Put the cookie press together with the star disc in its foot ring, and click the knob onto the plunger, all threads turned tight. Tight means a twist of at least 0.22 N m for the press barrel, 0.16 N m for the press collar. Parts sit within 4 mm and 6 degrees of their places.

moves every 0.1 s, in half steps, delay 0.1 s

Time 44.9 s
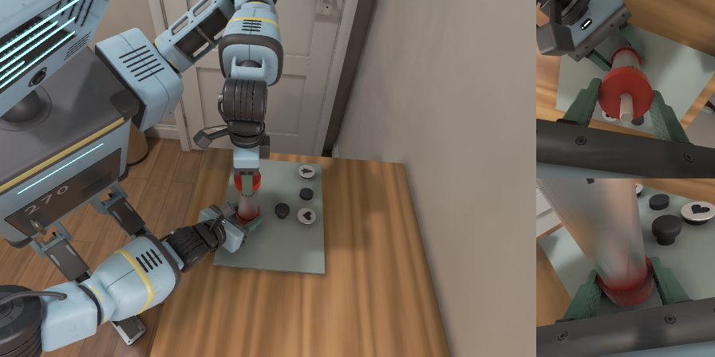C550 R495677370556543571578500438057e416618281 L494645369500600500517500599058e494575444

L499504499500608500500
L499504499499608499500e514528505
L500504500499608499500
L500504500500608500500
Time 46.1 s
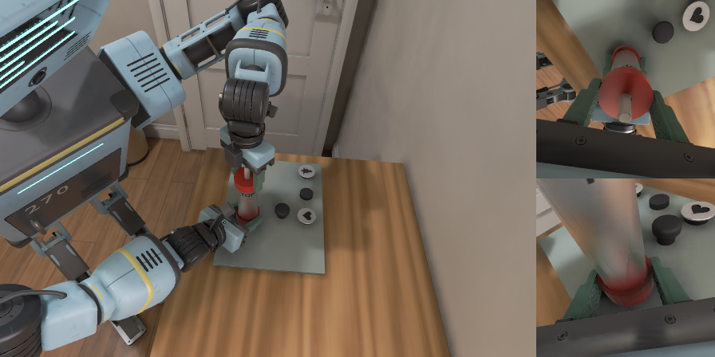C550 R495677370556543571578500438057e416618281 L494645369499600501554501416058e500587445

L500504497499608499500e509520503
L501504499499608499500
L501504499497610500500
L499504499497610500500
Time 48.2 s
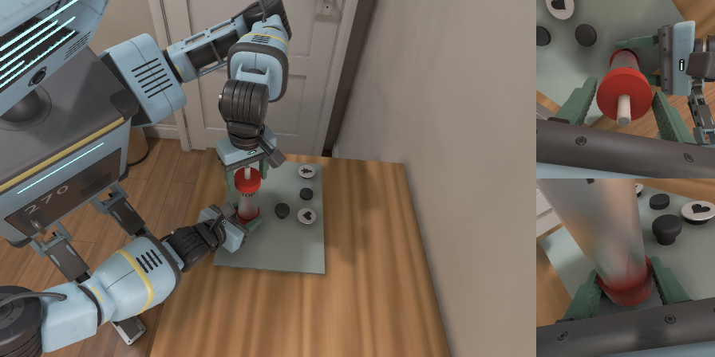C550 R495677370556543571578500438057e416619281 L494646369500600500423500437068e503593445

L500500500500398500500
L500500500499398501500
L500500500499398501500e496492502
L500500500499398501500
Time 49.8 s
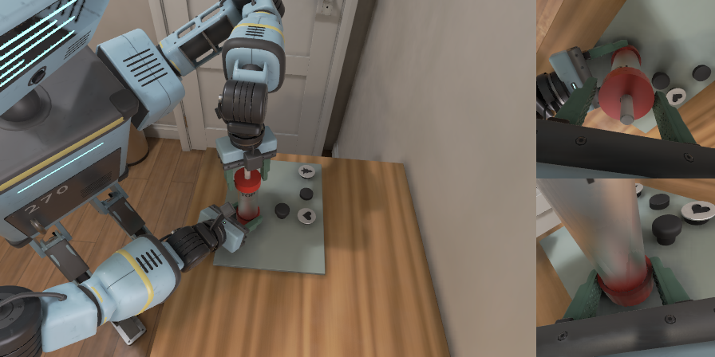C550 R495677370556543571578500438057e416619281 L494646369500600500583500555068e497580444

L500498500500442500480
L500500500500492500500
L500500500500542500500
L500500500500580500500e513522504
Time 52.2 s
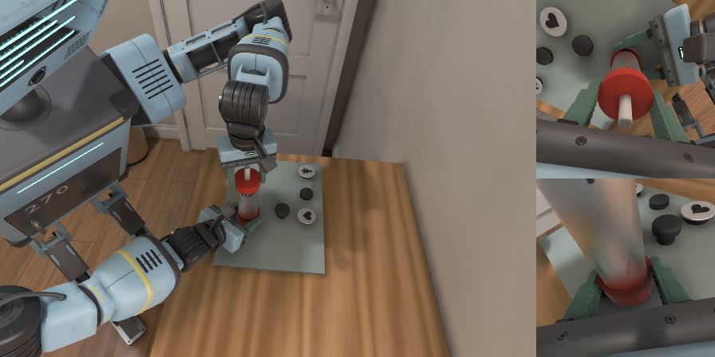C550 R495677370556543571578500438057e416619281 L494646369500600501401500484057e504594444

L500500500499514501500
hold
hold
L499500499500472500510
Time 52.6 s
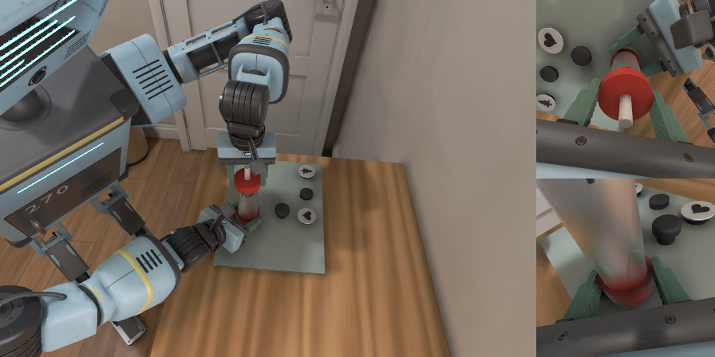C550 R495677370556543571578500438057e416619281 L494646369500600500400500495057e504595444

L500500500499442501500e499500501
L500500500499416501500
L499500501499400501500
L500500500500392500500e496488502
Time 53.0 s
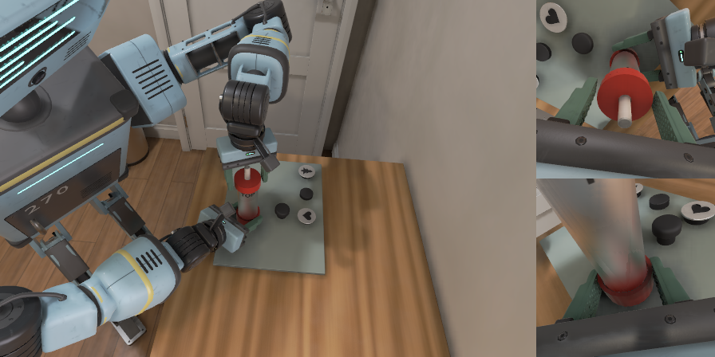C550 R495677370556543571578500438057e416618281 L494646369500600500413500450067e503593445

L500500500500390500500
L500500500500390503500
L500500500499390501500e496490502
L500500500500390500500
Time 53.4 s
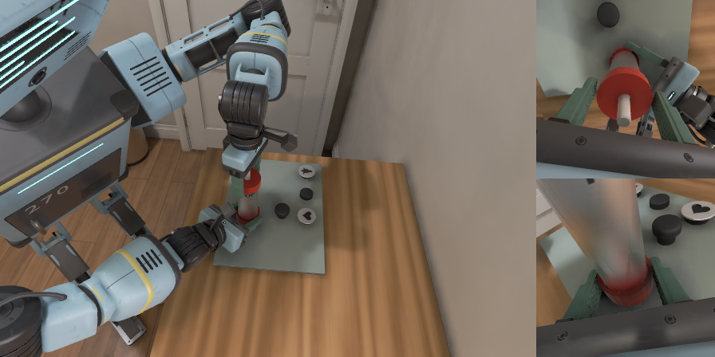C550 R495677370556543571578500438057e416619281 L494646369500600500477500403067e502590445

L500500500500390500500
L500500500499390501500e496492502
L500500500499390501500
L501500501499390501500
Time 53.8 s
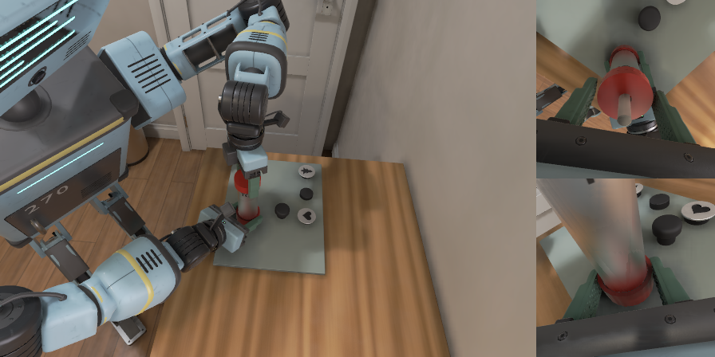C550 R495677370556543571578500438057e416619281 L494646369500600500556500417067e501588445

L500500500500392500500
L500500500500392500500e493484499
L500500500499390501500
L500500500499390501500e493486502
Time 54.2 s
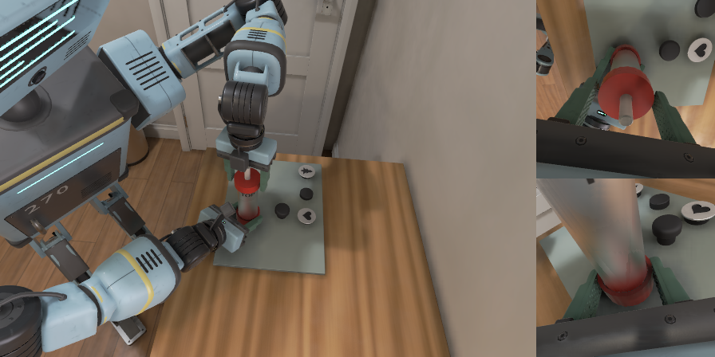C550 R495677370556543571578500438057e416619281 L494646369500600500599500484067e499584445

L500500500500390500500
L500500500500390500500
L500500500499394501500e490484499
L500500500499410501500
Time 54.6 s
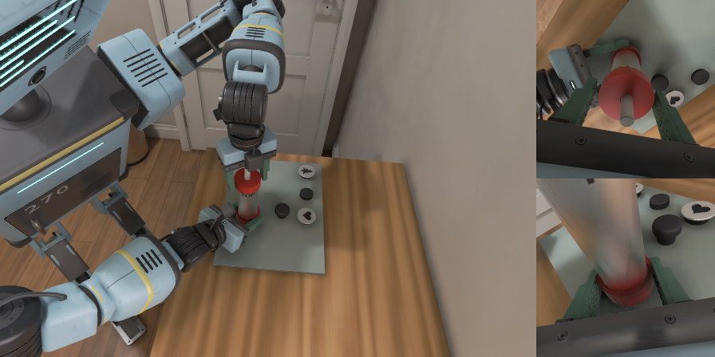C550 R495677370556543571578500438057e416619281 L494646369500600500579500561067e497580445

L501500501500438500488
L500500500500492500500
L499500499500544500500
L500500500500582500500e511520500
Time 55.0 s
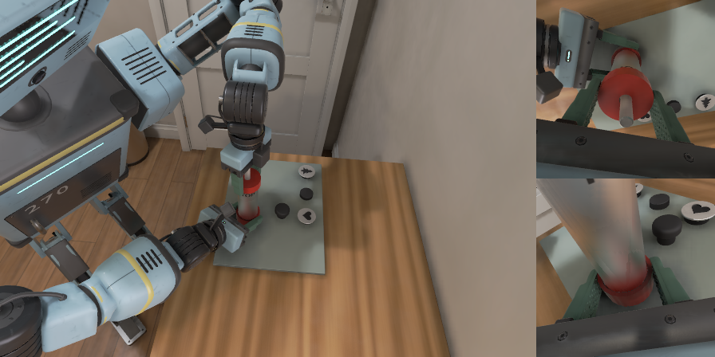C550 R495677370556543571578500438057e416618281 L494646369500600500560500580058e496579444

L500500500500602500500
L500500500500610500496
L500500500501612499500e511522503
L500500500500612497500
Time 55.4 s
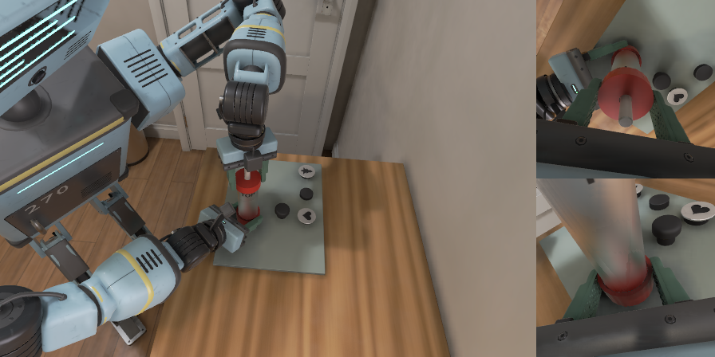C550 R495677370556542571578500438057e416618281 L494646369500600500599500517058e499584445

L500500500499610499500
L500500500500610497500
L500500500500612497500e508518500
L501500499500612497500
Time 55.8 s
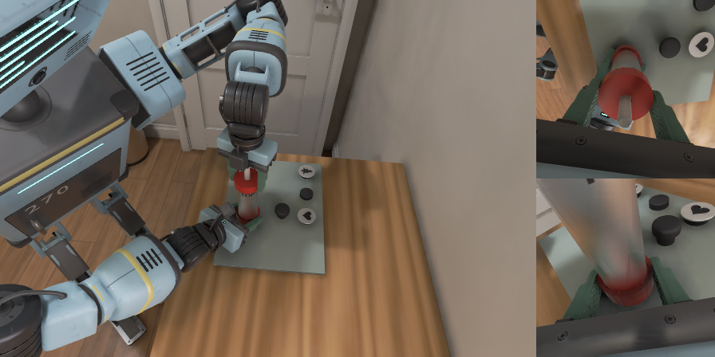C550 R495677370557542571578499438057e416618281 L494646369500600500579501439058e500587445

L501500499499612499500
L501500499499612499500e507516501
L499500499499612499500
L499500499499610499500
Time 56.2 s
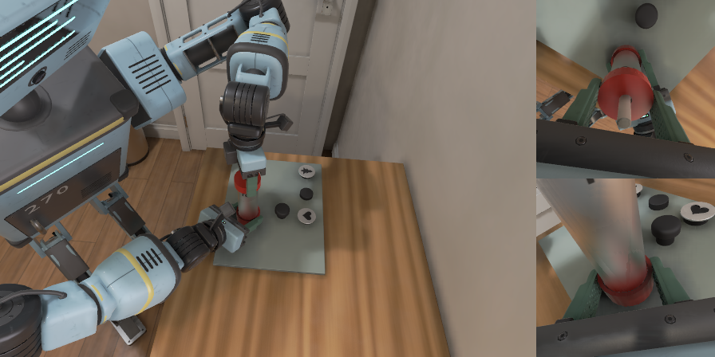C550 R495677369557543570578499438057e416618281 L494646369499600501508501400058e502590444

L499500499497610500500e506518503
L499500499497612500500
L500500500497610500500
L499500499497600500500
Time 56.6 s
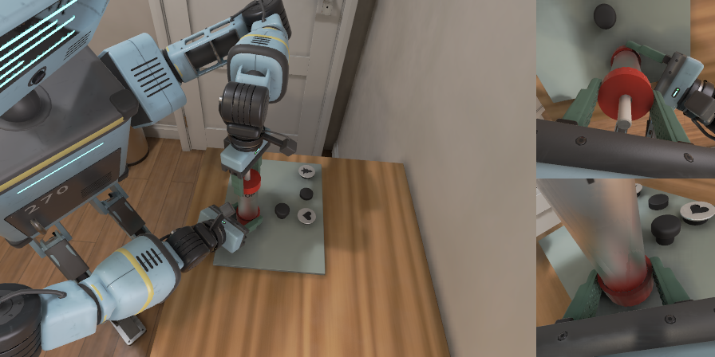C550 R495677369557543570578500437057e417617282 L494647369500600501433501426058e503593444

L499500499500586500500e506514500
L499500499500566500500
L499500499499548501500
L497500500499532501500
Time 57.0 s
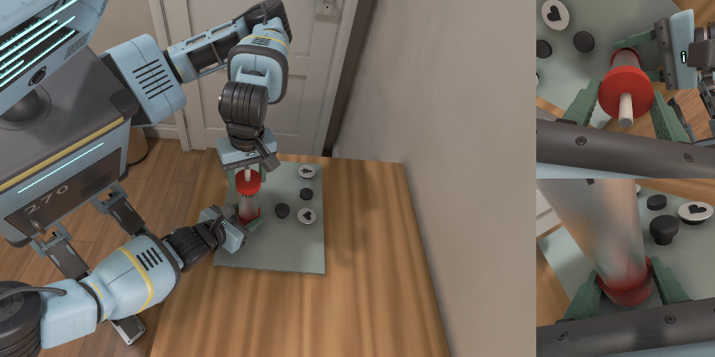C550 R495677369557543570578500437057e417617282 L494646369500600500404500472058e504595444

L499502501500522500500
hold
hold
L499502499500504503514
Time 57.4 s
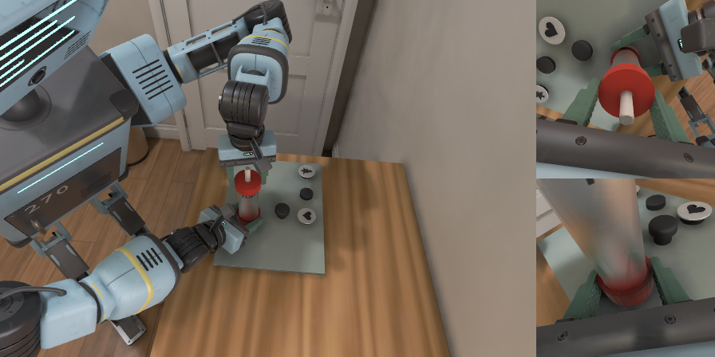C550 R496677369558542570577500436057e417617282 L494646369501600500401501483058e504595445

hold
hold
hold
L500496500500498500500
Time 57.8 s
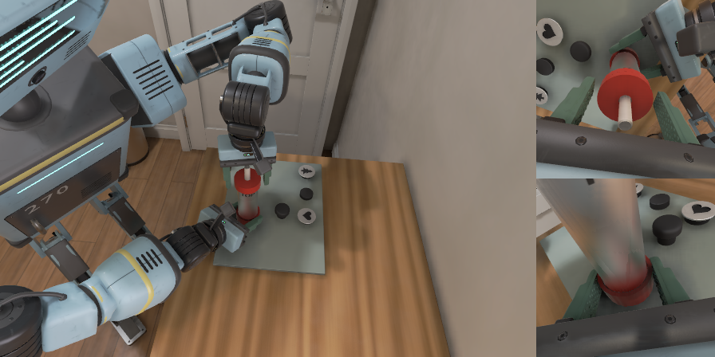C550 R495677370556543571578500438057e416619281 L494647369499600500401500485072e504595444

L500480500500484500500
L500458500500466500500
L503438500500450500500
L507430501500438500500
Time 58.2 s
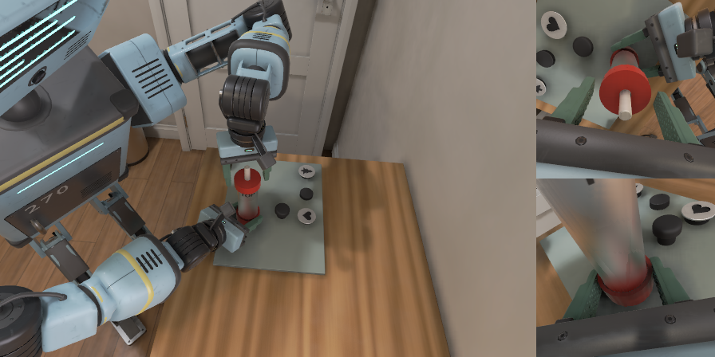C550 R495677370556543571578500438057e416619281 L494640369500600500405500468072e502591444

L523438502500432500500e490476499
L540454505500430500488e494488500
L558474506500430500500
L569490508500432500500
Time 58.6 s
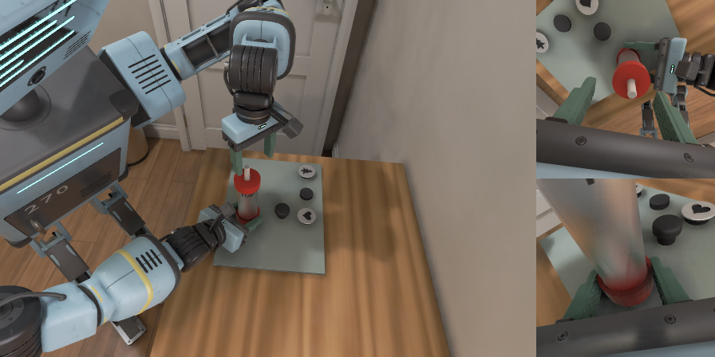C550 R495677370556543571578500438057e416619281 L500628369500600500433500426060e500587445

L567512508499432501500
L555532506499430501500
L538554503500430500500e507520504
L520568502500432500500e509524505
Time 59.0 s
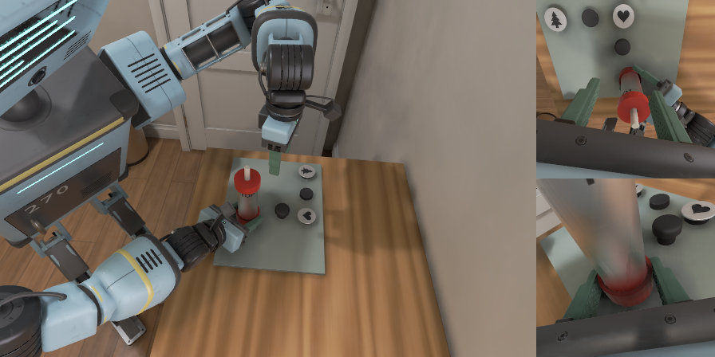C550 R495677370556543571578500438057e416618281 L513632371499600500479499402060e501589446

L507580501500432500500e509526505
L503586500500432500500
L500590500501430501500
L499586499499432501500
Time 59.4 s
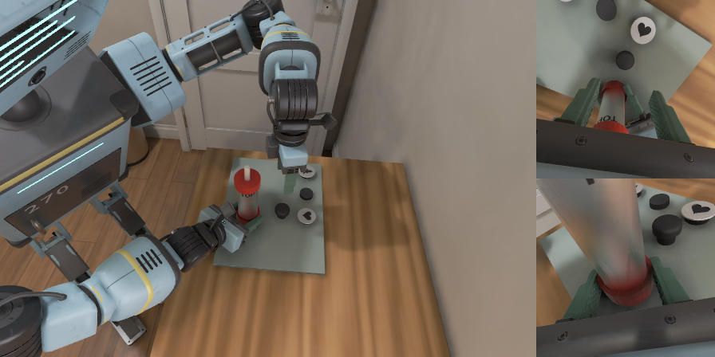C550 R495677370556543571578500438057e416618281 L515650371499600500530500405060e503594446

L499580499499446501500
L500572500500462500500
L500554500500480500500e507518496
L499534499e506518500
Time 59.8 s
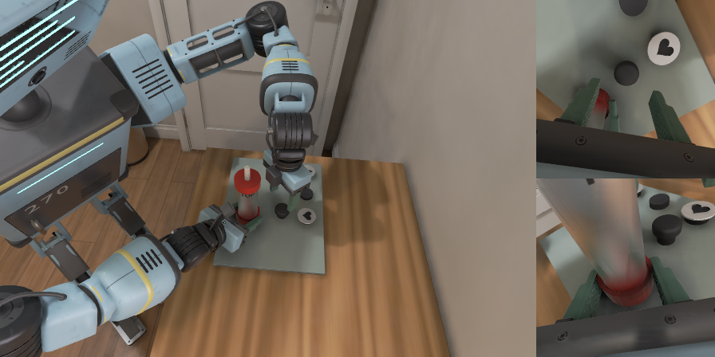C550 R495677370556543571578500438057e416618281 L515667371499600500562501421060e504598445

L500516500
L500504500
hold
hold
L501512501
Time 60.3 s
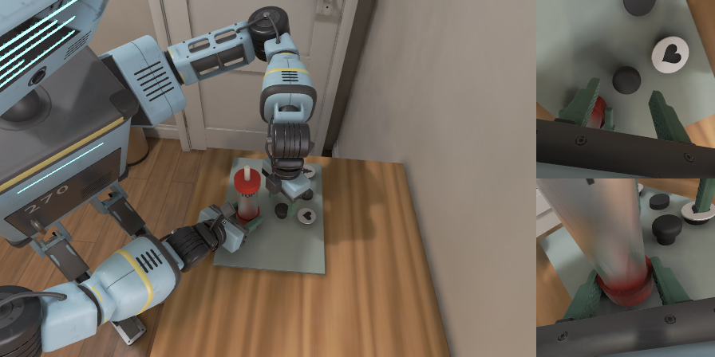C550 R495677370556543571578500438057e416619281 L514670371499600500562501422060e505600445

L506526503500498497500
L506536503
L503538500
L500530500
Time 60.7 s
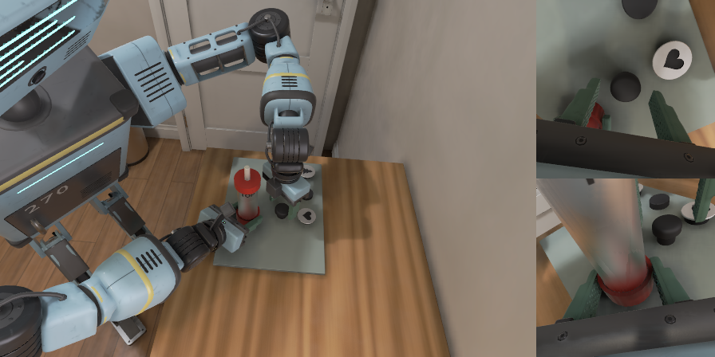C550 R495677370556543571578500438057e416619281 L515676372500600500563500422060e506602445

L500520500
L500510500
hold
hold
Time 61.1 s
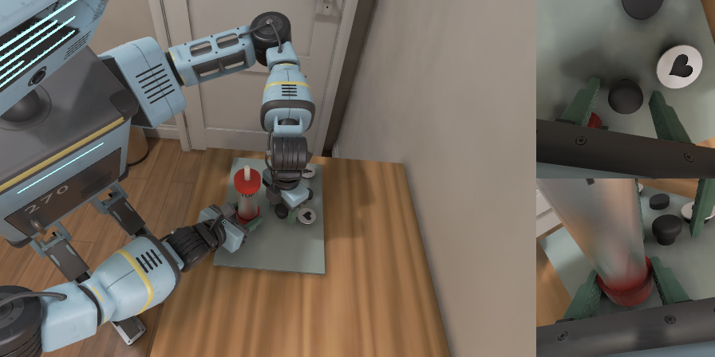C550 R495677370556543571578500438057e416619281 L515680371500600500563500422060e506602444

L500500500500500500460
hold
hold
hold
hold
